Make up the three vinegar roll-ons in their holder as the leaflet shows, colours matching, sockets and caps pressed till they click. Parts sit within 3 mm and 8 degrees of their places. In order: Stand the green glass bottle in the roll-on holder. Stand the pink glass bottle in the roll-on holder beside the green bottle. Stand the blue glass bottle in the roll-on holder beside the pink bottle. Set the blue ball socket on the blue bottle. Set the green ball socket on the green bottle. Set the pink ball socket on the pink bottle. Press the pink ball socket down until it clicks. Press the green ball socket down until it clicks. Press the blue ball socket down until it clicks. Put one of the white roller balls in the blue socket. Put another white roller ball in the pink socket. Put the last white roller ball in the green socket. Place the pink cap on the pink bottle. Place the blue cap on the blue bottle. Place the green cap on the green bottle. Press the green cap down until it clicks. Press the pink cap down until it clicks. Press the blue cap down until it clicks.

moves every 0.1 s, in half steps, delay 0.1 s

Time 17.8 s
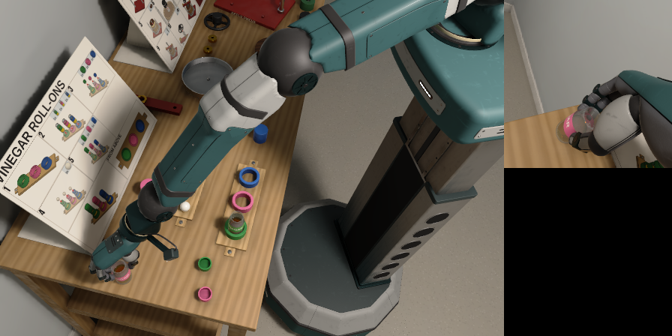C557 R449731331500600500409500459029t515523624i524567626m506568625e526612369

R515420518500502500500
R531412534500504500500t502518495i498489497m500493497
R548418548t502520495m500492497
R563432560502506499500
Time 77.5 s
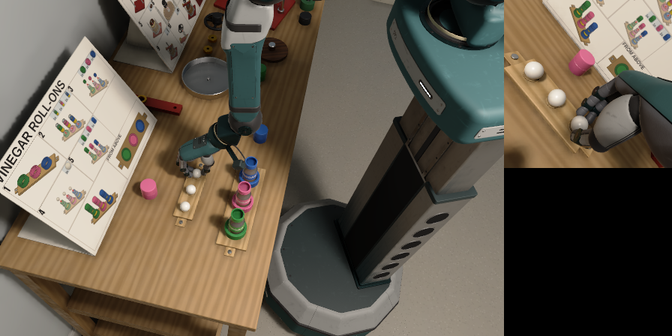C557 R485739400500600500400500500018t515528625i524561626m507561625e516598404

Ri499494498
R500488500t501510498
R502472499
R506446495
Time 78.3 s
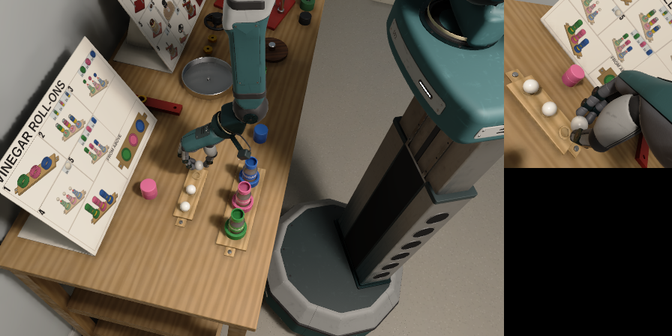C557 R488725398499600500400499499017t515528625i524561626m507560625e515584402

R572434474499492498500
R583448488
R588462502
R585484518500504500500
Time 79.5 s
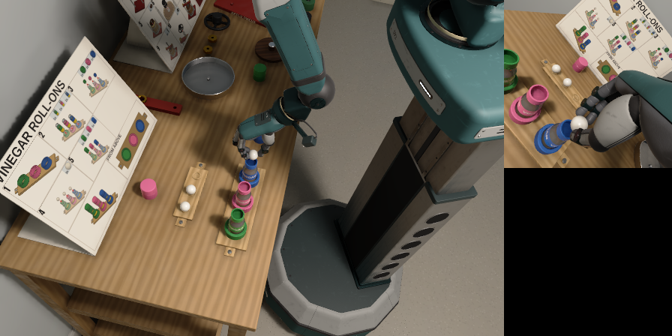C557 R520713399500600500400500500017t515528625i524561626m506560625e516578403

R498508501
R497516503
R498526501
R500532500
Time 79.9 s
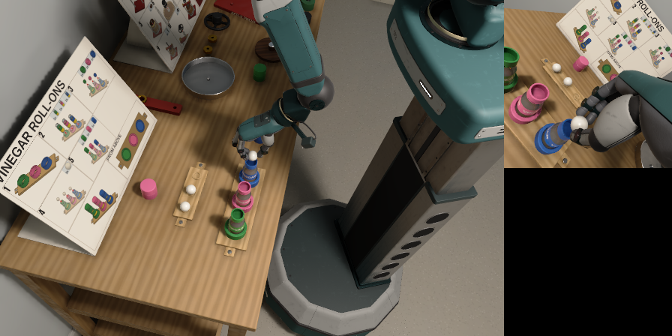C557 R519714399500600500400500500017t515528625i524561626m506560625e516580403

R500526500
R500514500
hold
hold
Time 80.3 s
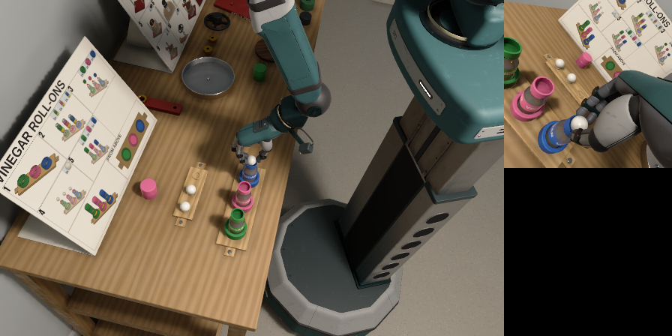C557 R519719399500600500400500500017t515528625i524560626m506560625e515585403

Rt501509498i499494498m500498500
Rt500503500i500498500m500499500
Rt500499500i500501500m500501500
R500504500t500497500i500503500m500503500
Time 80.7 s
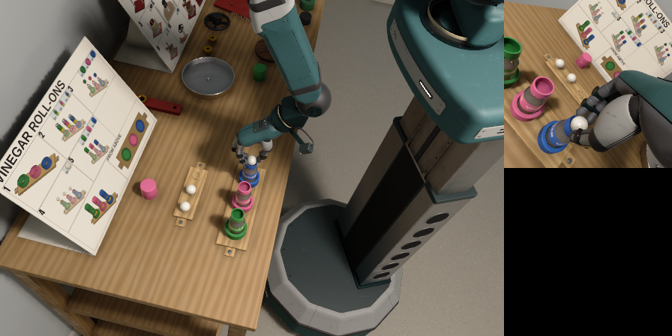C557 R519719399500600500400500500018t515527625i524561626m506560625e515585403

Rt500496499i500505499m500506500
Rt500493499i500511499m500512501
Rt500497500i500509500m500514502
Ri500505500m500513502
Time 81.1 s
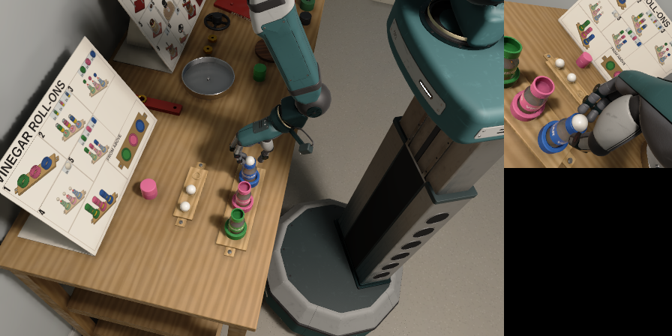C557 R519719399500600500400500500031t515521624i524569625m506566624e515585403

R500498500t501500500i500502501m501511502
R500488500m501509501
R499474498m500501500
R489458496m500495500
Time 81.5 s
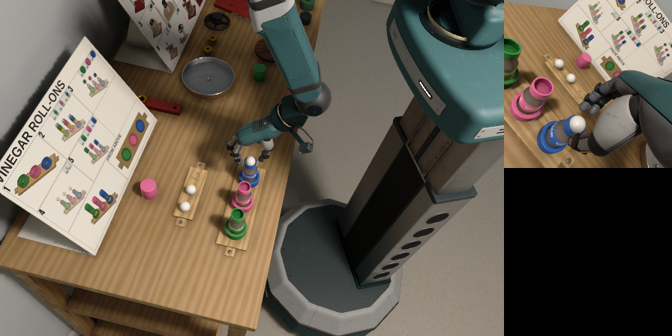C557 R519718399500600500400500500040t515521624i524573626m507579625e515584403

R475448492500498500500
R450452484500494500500t499500500m500496500
R428466476500492500500
R412488472500492500500
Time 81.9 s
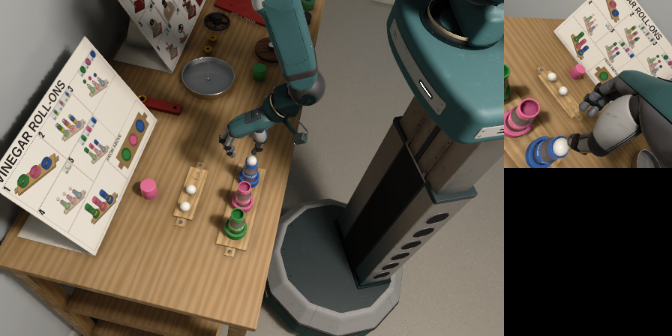C557 R512709397500600500400500497037t515521624i524573626m507573625e517573401

R405510470500494500500
R409534472500494500500
R419550474500494500500
R435560478
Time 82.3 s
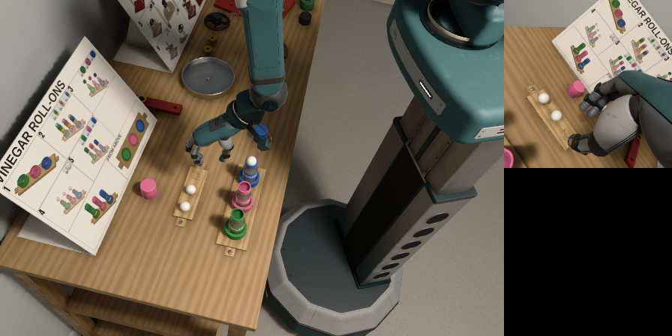C557 R493712391500600500400500492037t515521624i524573626m507573625e517570397

R449560483
R466554487498498501500
R477544491
R489532496
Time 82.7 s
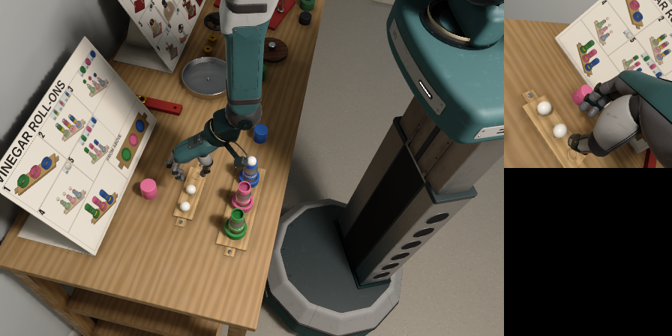C557 R484724388500600500400500491037t515521624i524573626m507573625e516582395

R496520498
R500510500
hold
hold
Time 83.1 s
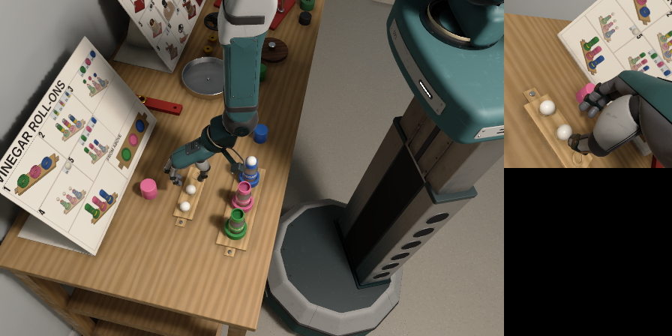C557 R482728388500600500400500491037t515521624i524573626m507573625e516587395

hold
R501512502
R500526503
R500538503
R500540500500500500500
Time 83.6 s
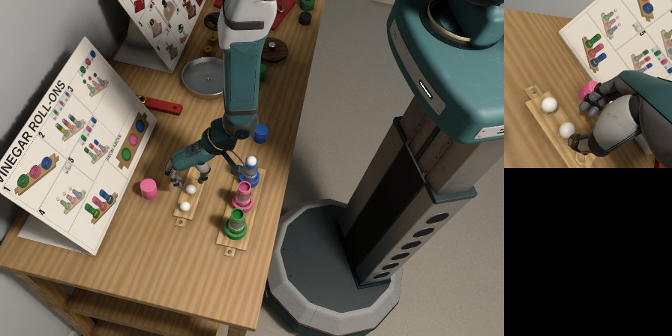C557 R482731388500600500400500491037t515521624i524573626m507573625e516590395

R503536500
R500530500i499498499
R500520500t501504499i499496499m500498499
R500512500t501500500i500499500m500499500
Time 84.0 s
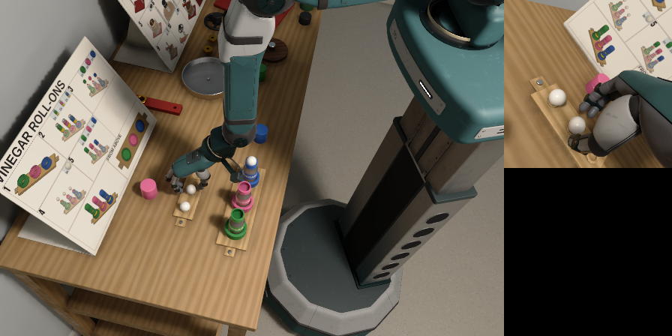C557 R482738388500600500400500491036t515521624i524571625m507573625e516597395

Rt500503500i500498500m500498500
Rt500506499i500497499m500497499
Rt500503500i500495500m500496500
Rt500503500m500496500
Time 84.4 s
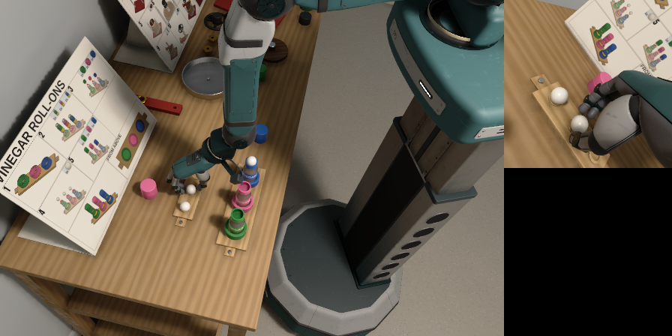C557 R482739388500600500400500491028t515526624i524568625m506570625e516599395

Rt500502501i500497501m500496501
Ri500495500m500496500
Rt500499500i500495500m500495500
Ri500494500m500495500
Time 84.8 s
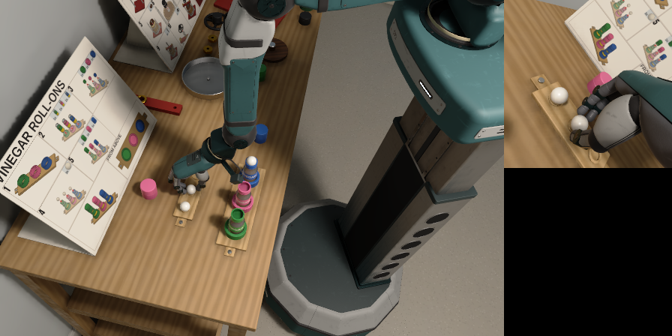C557 R483739388500600500400500491022t515527625i524563626m506565625e516599395

Ri500500499m500495500
Rm500495500
Rm500495500
Rt500504499i500496500m500499499
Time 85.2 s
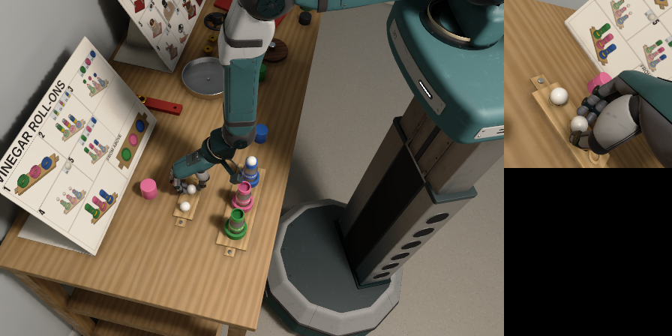C557 R482739388500600500400500491021t515525624i524562625m507560626e516599395

Rt500508498i499494499m500498498
Rt500510498i499494499m500497498
Rt500507499i499496499m500497499
hold
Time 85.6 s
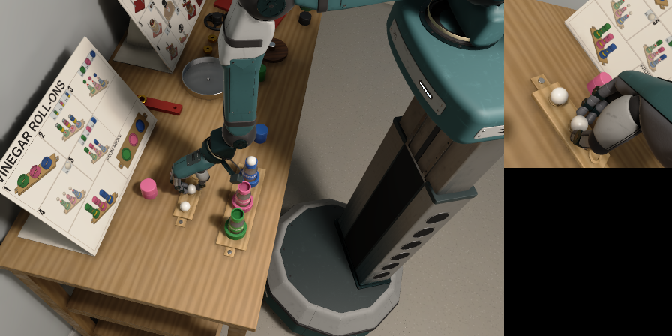C557 R482739388500600500400500491018t515527624i524561625m507560625e516599395

Rt501506499
hold
hold
R500486500
R503466500
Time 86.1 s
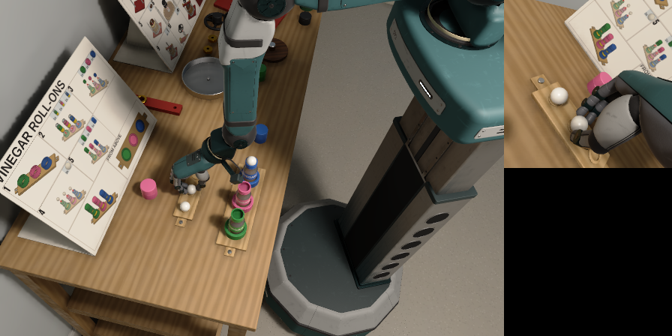C557 R483739388500600500400500491018t515527624i524561625m507560625e516599395

R507436499
R520416499500498500500
R537404495
R556406490500496500500t501508498i499495498m499497498
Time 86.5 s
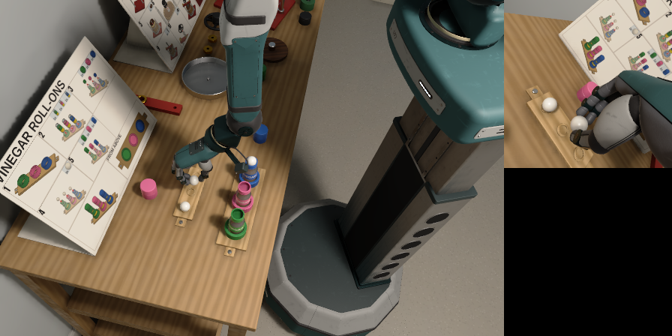C557 R485725388499600500401499490018t515527624i524561625m507560625e516587395

R572418484500494500500t501509498i499494498m499496498
R584434479502492499500t501510498
R589464478500490497500
R586492478500490500500
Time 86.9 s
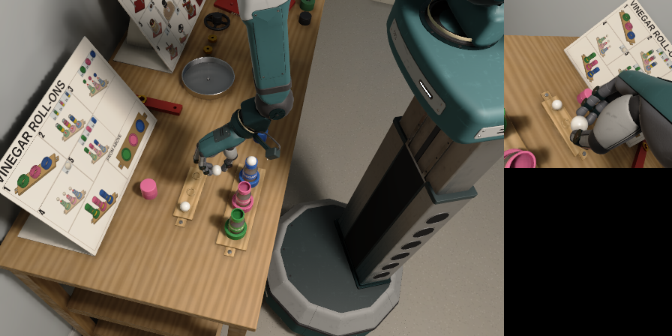C557 R500709384499600500401499485018t515527624i524561625m506559625e518570392

R574512483500490500500
R558518485t501506498i499496499m500498499
R536518491499496498500
R519516495t501506499
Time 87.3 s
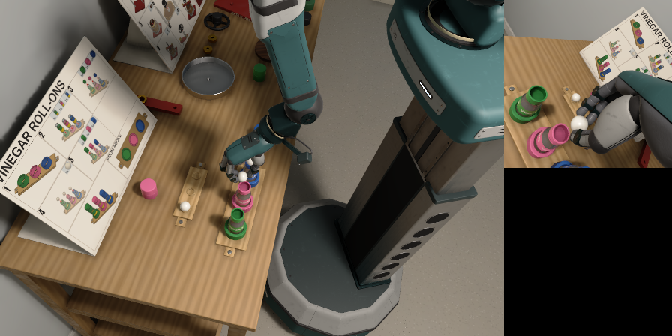C557 R514711381500600500402500480018t515527624i524561625m506559625e518573386

hold
R502504499
hold
hold
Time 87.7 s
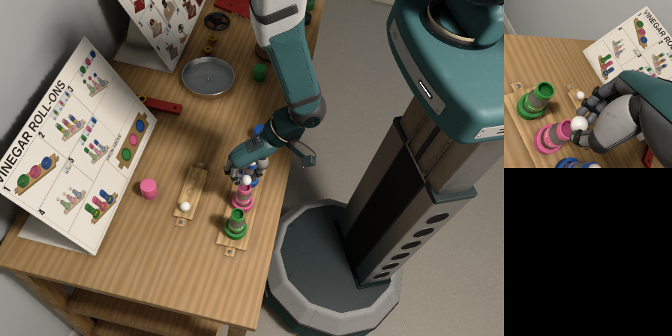C557 R516713381500600500402500479018t515527624i524561625m506559625e518576385

R497508500
R496516498
R497526500
R500530500
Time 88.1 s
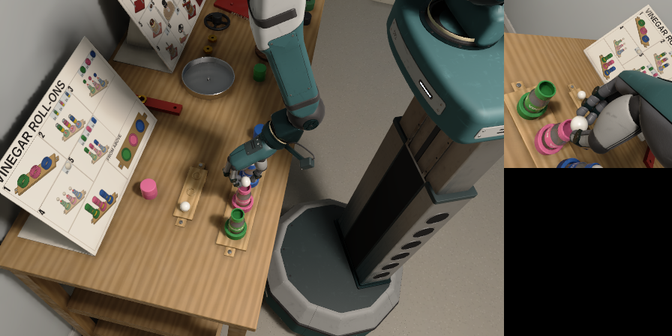C557 R515715380500600500402500479018t515527624i524561625m506559625e518577385

R500524500t500507499m500499500
R500514500
hold
hold
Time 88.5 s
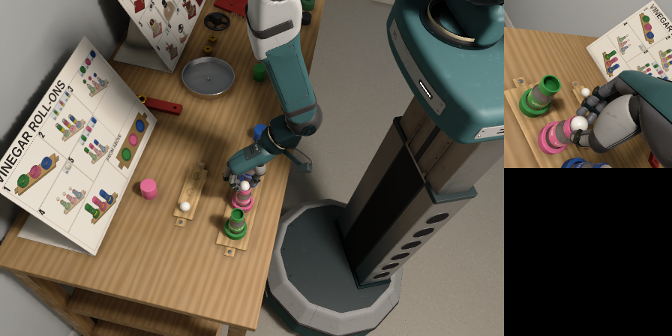C557 R515719380500600500402500479018t515527625i524561625m506559625e517582385

Rt500506499
Rt500502500i500499500
Rt500499500i500501500m500501500
Rt500497500i500504500m500504500
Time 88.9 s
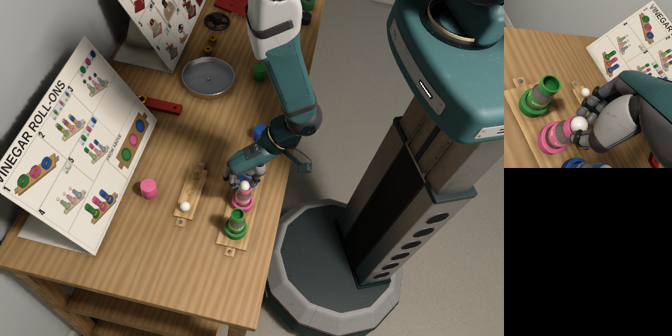C557 R515719380500600500402500479019t514526625i524561625m506559625e517582385

Rt500495500i500506500m500506500
Rt501494500i500509500m500513501
Rt501498499m500513501
Rm501512501
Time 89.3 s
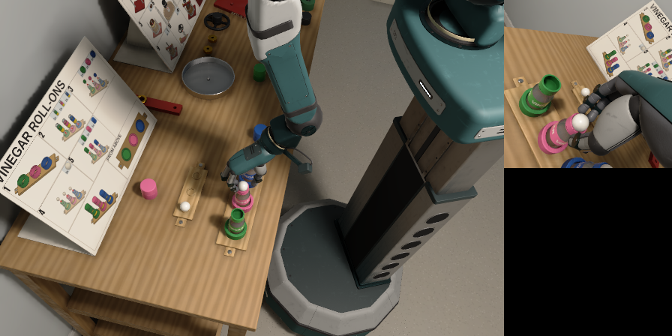C557 R515719380500600500402500479032t515521625i524569625m506567624e517582385

R500502500t500502500
Rm500499500
R500498500t500499500i500502500
R500484500t500499500
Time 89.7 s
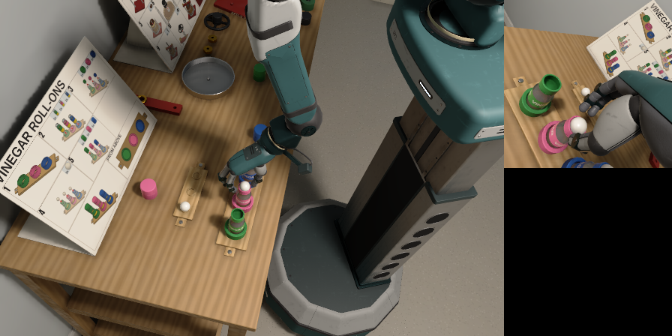C557 R515720380500600500402500479036t515522625i524571625m506574625e517583385

R497468500
R483452498
R465444495
R431458489
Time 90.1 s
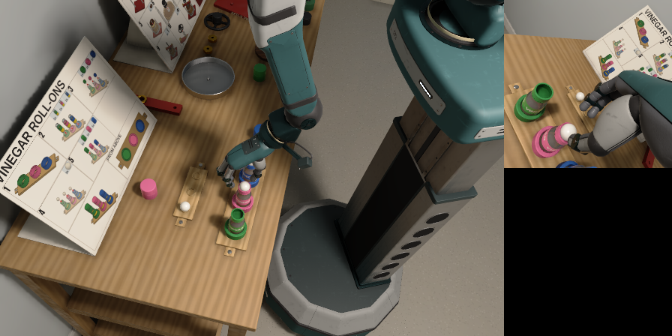C557 R513712380500600500402500479037t515521624i524573625m506573625e518576385

R408480486500502500500
R395512486
R396536485500502500500
R413556486
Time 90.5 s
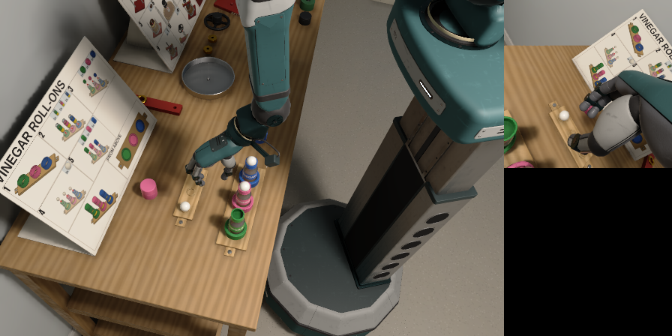C557 R494711378500600500402500480037t515521624i524573625m506573625e519569386

R431564489
R454564494
R469554497
R483540498
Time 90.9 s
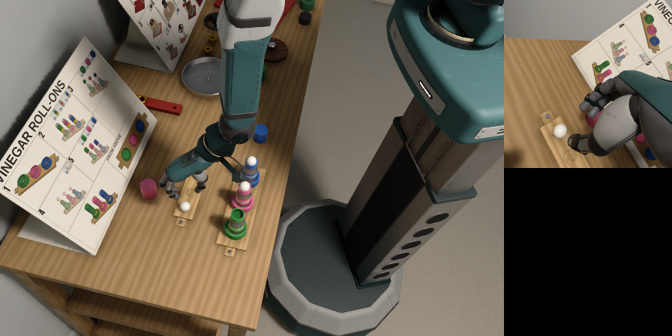C557 R481723376500600500402500481037t515521624i524573625m506573625e517581387

R494524499
R500512500
hold
hold
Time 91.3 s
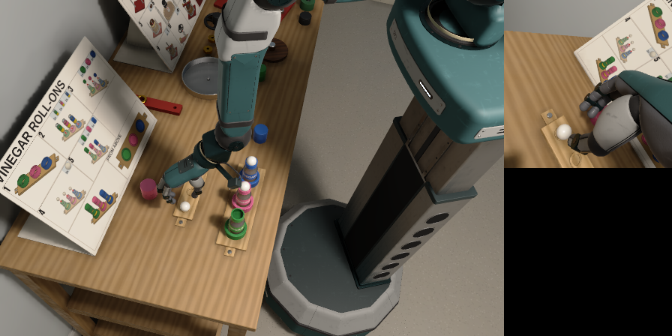C557 R480728375500600500402500481037t515521624i524573625m506573625e517587387

hold
R500514500
R500528500
R501538502
R501538502
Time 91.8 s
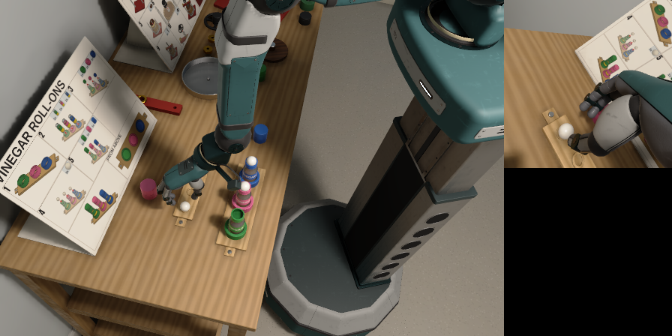C557 R480731375500600500402500481037t515521624i524573625m506573625e517590387

R501536502
R500530500t500501500
R500520500t500505499i500498500m500499500
R500512500t500501500i500499500m500501500
